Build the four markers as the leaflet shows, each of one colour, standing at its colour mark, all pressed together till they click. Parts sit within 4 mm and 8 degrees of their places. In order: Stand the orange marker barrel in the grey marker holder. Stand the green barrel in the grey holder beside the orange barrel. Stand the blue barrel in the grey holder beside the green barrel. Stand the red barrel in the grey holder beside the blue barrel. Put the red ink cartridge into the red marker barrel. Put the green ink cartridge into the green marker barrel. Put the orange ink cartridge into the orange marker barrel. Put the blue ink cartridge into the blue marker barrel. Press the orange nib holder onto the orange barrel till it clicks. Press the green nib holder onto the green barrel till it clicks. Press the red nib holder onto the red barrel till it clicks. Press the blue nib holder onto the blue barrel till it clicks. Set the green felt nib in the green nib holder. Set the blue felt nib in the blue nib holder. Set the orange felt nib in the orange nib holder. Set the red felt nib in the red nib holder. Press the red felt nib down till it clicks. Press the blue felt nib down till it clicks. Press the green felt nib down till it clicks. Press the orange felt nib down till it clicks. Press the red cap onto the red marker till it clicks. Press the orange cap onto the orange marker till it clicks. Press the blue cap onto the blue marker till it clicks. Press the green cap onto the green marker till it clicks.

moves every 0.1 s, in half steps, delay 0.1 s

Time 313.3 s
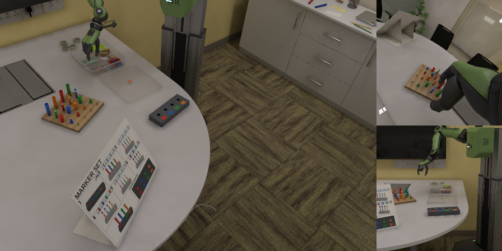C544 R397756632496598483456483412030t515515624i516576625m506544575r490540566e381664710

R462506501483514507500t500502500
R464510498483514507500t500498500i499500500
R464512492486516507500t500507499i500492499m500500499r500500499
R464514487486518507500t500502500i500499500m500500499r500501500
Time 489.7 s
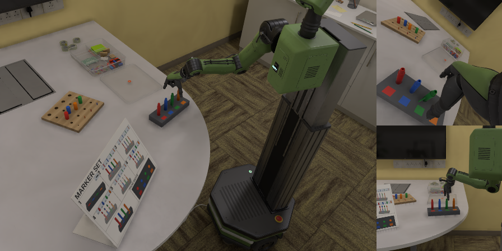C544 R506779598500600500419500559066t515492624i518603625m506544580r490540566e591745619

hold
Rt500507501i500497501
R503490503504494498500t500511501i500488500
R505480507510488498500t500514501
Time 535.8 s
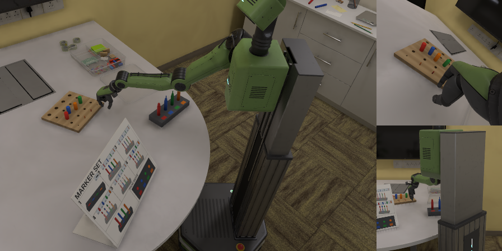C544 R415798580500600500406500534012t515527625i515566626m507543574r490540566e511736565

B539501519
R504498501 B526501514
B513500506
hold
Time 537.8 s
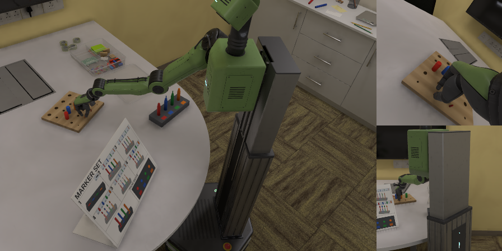C544 R394802568500600500404500528000t515536625i516557626m507543574r490540566e489736559

R500506500t500502499i500497499
Rt501507497i501494497m500500498r500500499
Rt501509497i501493497m500500497r500500497
Rm500500497
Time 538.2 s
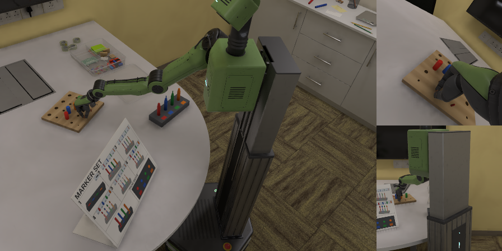C544 R394804568500600500404500528000t514537625i516553625m507543574r490540566e488735558

Rm500500497r500500497
Rt502508497i501493497m500500497r500500497
Rm500500497
R499498499m500500497r500500497
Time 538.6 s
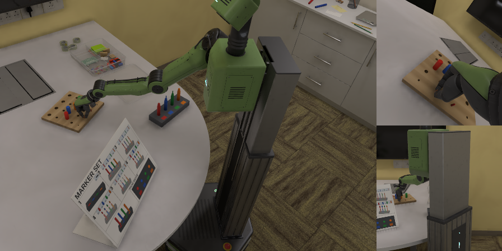C544 R394804568500600500404500528000t514538624i516553625m507543570r490540562e488735558

R499480499
R503458500500502500500i501493498m500500497r500501497
R518434500500506500500
R538422496500506500500
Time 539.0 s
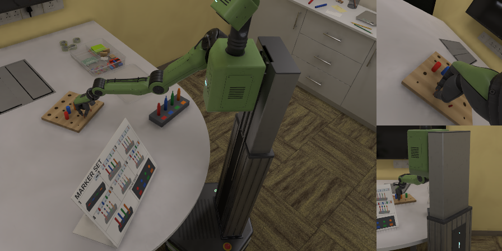C544 R394799568500600500404500529000t515539624i516553625m507543566r490540558e490737559

R560422492500508500500i501492497m500501498r500501499
R580432491499508499500
R589440490500508497500
R590446489500506497500m500501499r500501499
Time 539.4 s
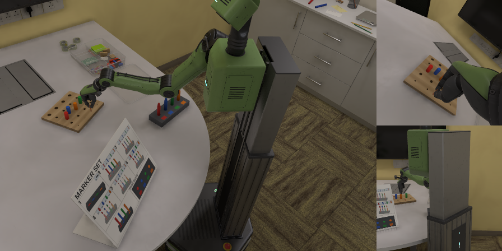C544 R406783567499600500406499534000t515539624i516553625m507544564r490542557e503745563

R580456488500506497500
R565466490
R542480495500502500500
R518492497499502499500
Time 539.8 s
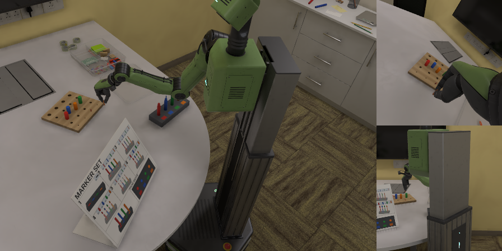C544 R423773565500600500407500538000t515538624i516553625m507545563r490543556e515750568

hold
hold
hold
B497500496
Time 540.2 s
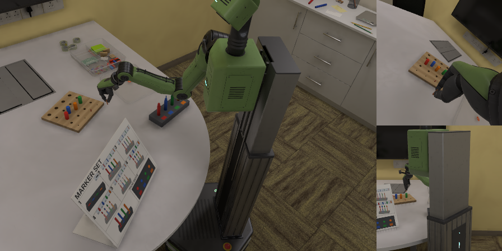C544 R426772565500600500408500539000t515538624i516553625m507545563r490543556e516751568

B487500487
B474501473
R509496502 B461501458
R510496504 B450502448
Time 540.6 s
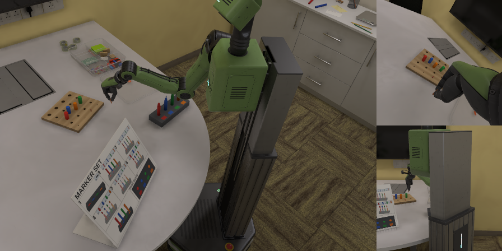C544 R433772570501600500409501542000t515538624i516553625m507545563r490543556e524751570

B443503441
R503498500 B440504437
R501498499500500500500 B440504438
B443503443
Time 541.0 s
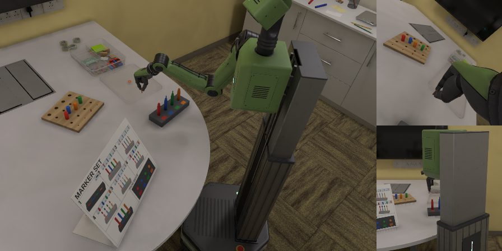C544 R471772594500600500418500558000t515538624i516553625m507545563r490543556e560751578

B450503450
B460502459
R494502500 B472501472
B486501487
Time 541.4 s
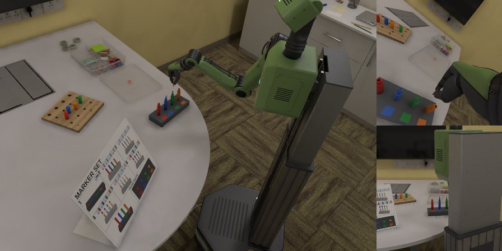C544 R510771609500600500429500570000t515538624i516553625m507545563r490543556e594751579

R492504501t500508498
hold
hold
R503498500
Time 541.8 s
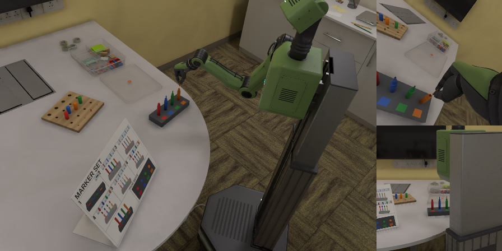C544 R514772610500600500430500571000t515538624i516553625m507545563r490543556e599751578

hold
hold
hold
B500500500
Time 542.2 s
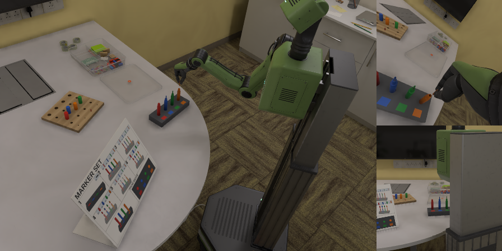C544 R514772610500600500430500571000t514538624i516553625m507545563r490543556e599751578

hold
hold
hold
R500506500502500504500
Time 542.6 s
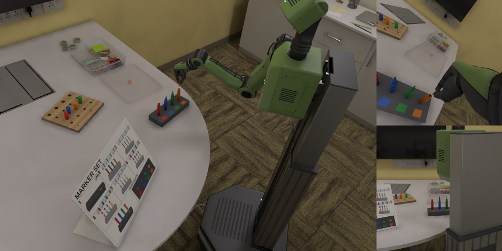C544 R514772610500600500430500571000t514538624i516553625m507545563r490543556e599751578

R501512499504498511500
R505514497504498514500
R505512497502500513500
R503510500
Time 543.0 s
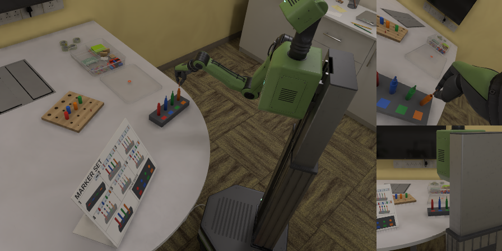C544 R514774610494600502430495571000t514538624i516553625m507545563r490543556e603752578

R500506500
hold
R500502500
hold
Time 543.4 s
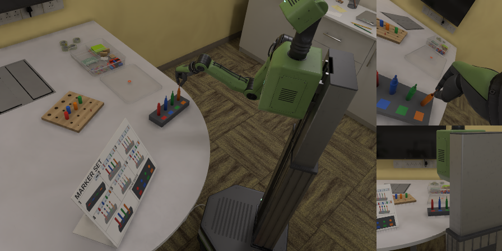C544 R515775610491600502430492571000t514538624i516553625m507545563r490543556e606752577

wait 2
R499502499
R499504499500498500500
R500506500
R501508499
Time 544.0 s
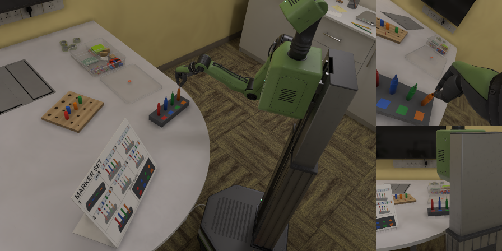C544 R515776610491600502430492571000t514538624i516553625m507545563r490543556e606753577

R500508500
R500510500
R500508500
R500506500
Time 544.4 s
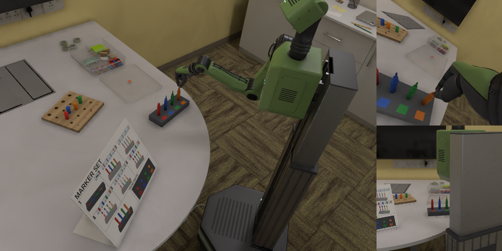C544 R515778610491600502429492570000t514538624i516553625m507545563r490543556e606753577

R500504500501498501500
hold
R500500500500500500500
hold
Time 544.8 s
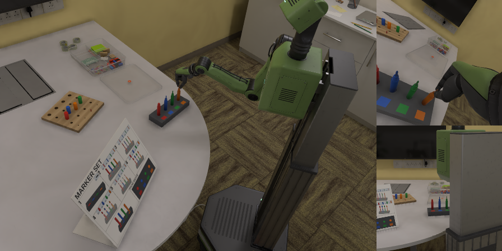C544 R515779610490600502429492570000t514538624i516553625m507545563r490543556e607753577

Rt501506498i501494498
R501498499t500502499i500498499
R501496499t500499500i500501500
Rt500498500i500502500
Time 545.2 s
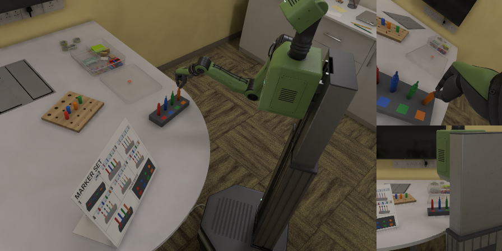C544 R515779610491600502429492570000t514538624i516553625m507545563r490543556e607753577

R499494499t500497500i500503500
R499480499500502500500t500496500i499504500
R497466503500504500500t501491500i499510500m500500503r500499504
R491462519500508500500i499509500m500498507r500499505
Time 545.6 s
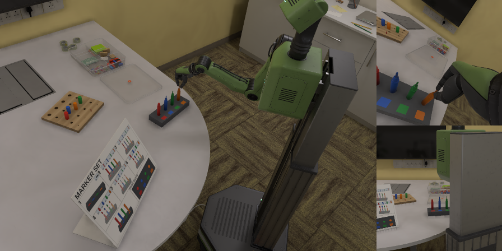C544 R515777610491600502429492570001t514535624i516556625m507545563r490543556e606753577

R481472539500512497500i499507500m500497506r500499506
R468510563498512496500t500498500m500499506r500499505
R458550580498510493500m499501504r500499505
R457572588497508492500
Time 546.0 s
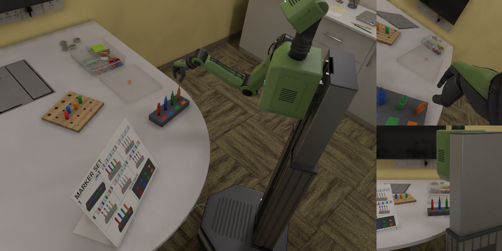C544 R511773618492600502435493575012t515527624i515566625m507543570r490541562e599749582

R458576586497506492500m500500502
R465572579498504493500m500500502
R469564568
R478552555501500499500m500500501
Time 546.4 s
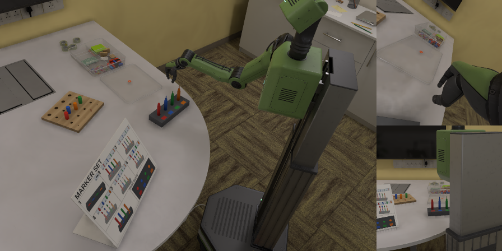C544 R501789635499600500438500579013t515527624i515566625m506544573r490541566e585742586

R484538542
R493520523501498501500
R499506507
hold
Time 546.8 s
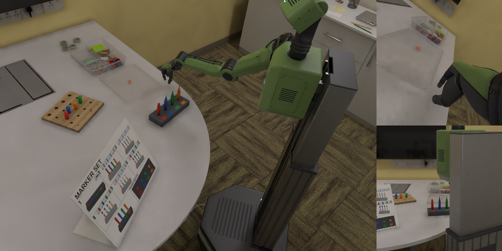C544 R497797644500600500438501579013t515527624i515566625m506544574r490541566e575734589

hold
hold
hold
B502500503
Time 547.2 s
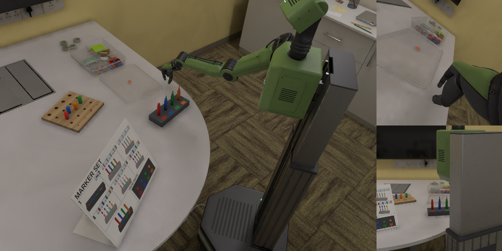C544 R497797645500600500438500578013t515527624i515566625m506543574r490541566e576734589

B510500513
B523501529
R493504499 B535501544
B544502554
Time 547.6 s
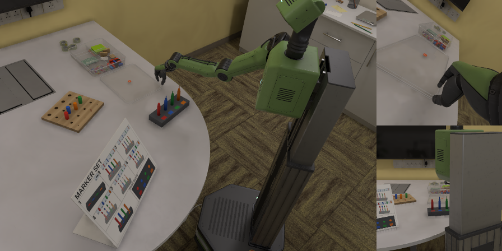C544 R483797638499600500433499574013t515527624i515566625m506543574r490541566e567734588

R493504499 B550503563
B553503568
B554503568
R501498499 B551503566
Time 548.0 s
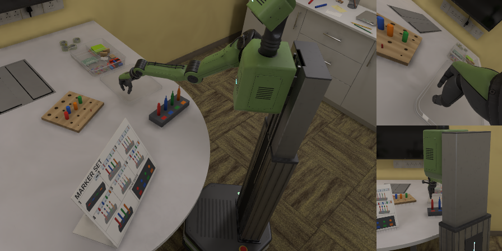C544 R436798612500600500420500560013t515527624i515566625m506543574r490541566e531734580

B545503559
B537502547
B527501532
R506496502 B514501517
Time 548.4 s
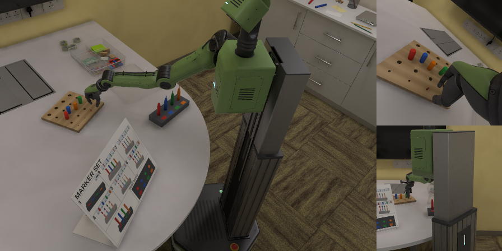C544 R401798583500600500411500546013t515527624i515566625m506543574r490541566e498734566

R507496504
R507496504
hold
hold
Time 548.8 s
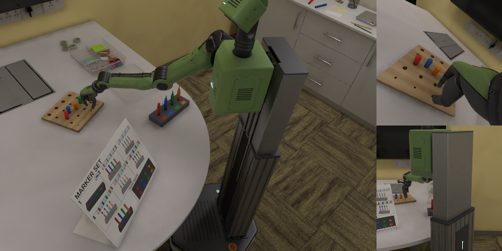C544 R399797581500600500410500544013t515527624i515566625m506543574r490541566e493734564

hold
R500500500 B500500500
hold
hold
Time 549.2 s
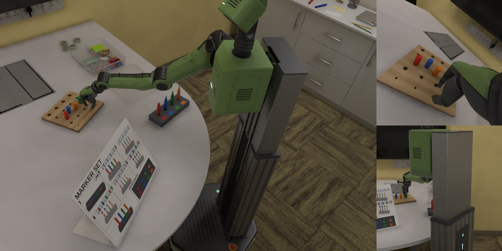C544 R399797581500600500410500544013t515527624i515566625m506543574r490541566e493734564

hold
hold
R500508503t500505500i500495500
R503516505
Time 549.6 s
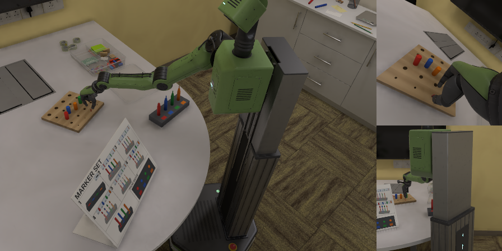C544 R399798581500600500410500544013t515527624i515566625m506543574r490541566e493734564

R503518505t500505500i501495500
R503518503t500504500i501495500
R500518500500498500500t500504500i501495500
R500518500t500504500i500495500
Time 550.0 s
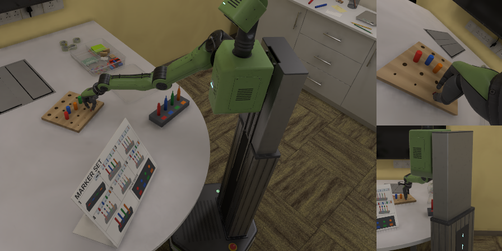C544 R399802582500600500410500544003t515533624i516560626m506543574r490541566e493734564

R500512500t500504500i500495500
R500506500t500504500i501495500
R500502500t500504500i501495500
Rt500503499i500497499
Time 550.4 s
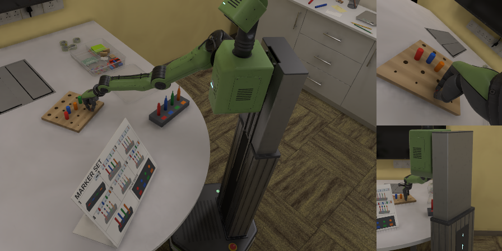C544 R399804582500600500410500543000t515537625i517554626m506543574r490541566e491733563

Rt501507497i501493497m500500497r500500498
Ri501493496r500500497
Rt501512497i501493498m500500497
Rt501510498i501494498m500500497r500500497
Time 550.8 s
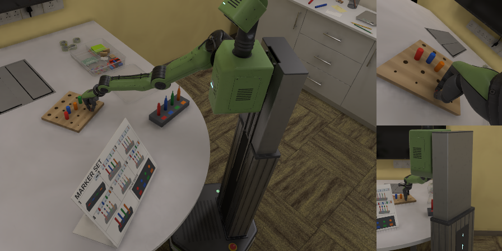C544 R399804582500600500410500543000t515537624i517552626m506544572r490541563e491733563

R500498500t501506499i501495499m500500497r500500497
R500484500500502500500t501505499m500500497
R501462499500504500500t501506498r500501499
R505436494500506500500
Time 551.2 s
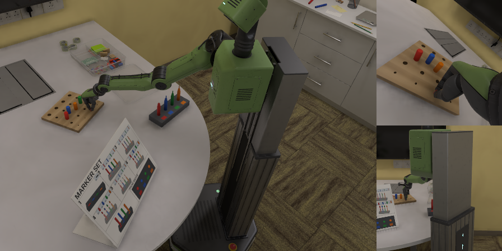C544 R399802582500600500410500544000t515538625i517552626m506544568r490541560e492733563

R515422484500506500500
R536430462500500500500
R557446441500494500500t501508498i501494498
R572456428500490500500t501509498i501493498r500500499
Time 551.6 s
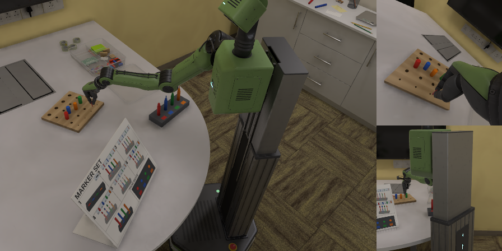C544 R405787576499600500411499546000t515538625i517552626m506544568r490542560e500739566

R577460419500484497500t501509497i501492497m500501499
R581464414500480497500t501510497i501490496m500501498r500501498
R581468411499476499500m500500497r500501498
R576472417499476499500t502509497m500500497r500501498
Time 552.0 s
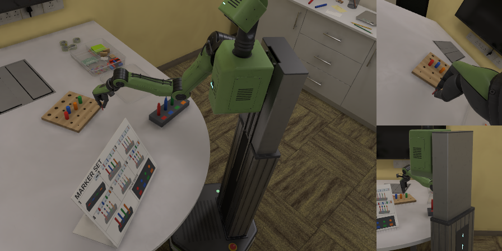C544 R422778559499600500406499535000t515539624i517552626m506545566r490542559e514749564

R568476426500476497500t501507498r500501498
R553482440500478497500m500501498
R540488452499482499500
R525494469499488499500
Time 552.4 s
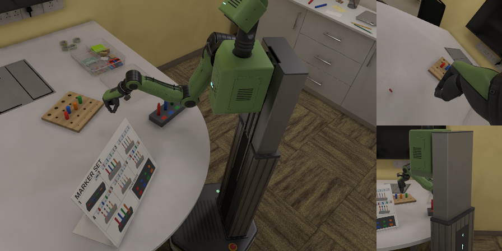C544 R436773546500600500402500519000t514540624i517550625m506545563r490543556e525754559

R510498485
hold
Rt501504499i500497499
Ri501497499m500499502r500499502
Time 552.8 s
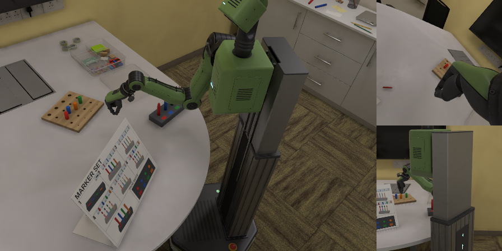C544 R438772543500600500401500515000t514540624i517550625m506545563r490543556e527755556

Rt501503498i501497499m500499504
R500498500r500499503
R505488507500504500500m500500503r500499502
R512474516500508500500t501503499i500497499r500499502
